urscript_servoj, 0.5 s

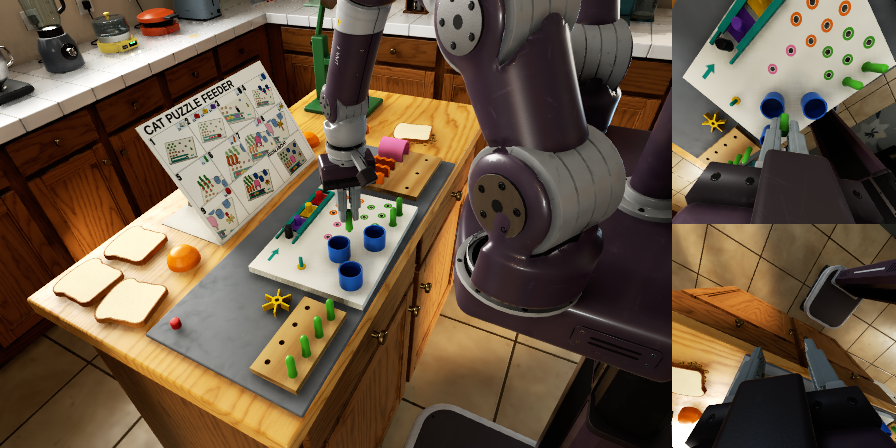R joints 64 34 8 138 -4 0 80, 171 -416 134, 0 1 -100, -63 77 1, 58. L joints -32 31 27 100 -2 22 -17, 377 -6 134, 1 1 -100, -77 -64 -1, 13. Torso joints 920. Base. Camera 56 564 640, 41 -66 -63, -87 -48 -6
servoj([1.1193, 0.5902, 0.1478, 2.4128, -0.0612, -0.0005, 1.3958]) # right
rq_move(99) # right
servoj([-0.5567, 0.5348, 0.4762, 1.7372, -0.0311, 0.3916, -0.2901]) # left
rq_move(220) # left
set_torso([0.920])
set_base([0.000, 0.000, 0.0000])

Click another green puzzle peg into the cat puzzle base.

servoj([1.1194, 0.5931, 0.1424, 2.4175, -0.0624, -0.0024, 1.3971]) # right
servoj([-0.7985, 0.7480, 0.3528, 1.4380, -0.0062, 0.5962, -0.0721]) # left
rq_move(255) # left
set_base([0.000, 0.000, -0.0001])
